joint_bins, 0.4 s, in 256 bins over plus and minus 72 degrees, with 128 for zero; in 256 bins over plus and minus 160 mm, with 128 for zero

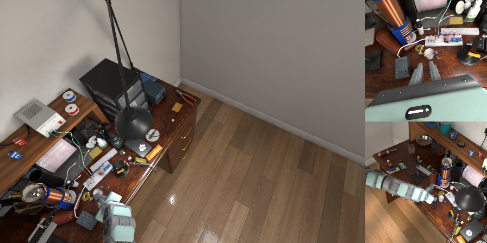R joints -40 -7 -29 30 -13 -24 -76, 263 413 80, 8 64 -77, 99 -12 0, 21. Torso joints 507. Base. Camera 285 20 979, 49 15 -86, 29 -96 0

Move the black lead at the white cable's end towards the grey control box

128 128 128 128 128 128 128 48 128 138 126 129
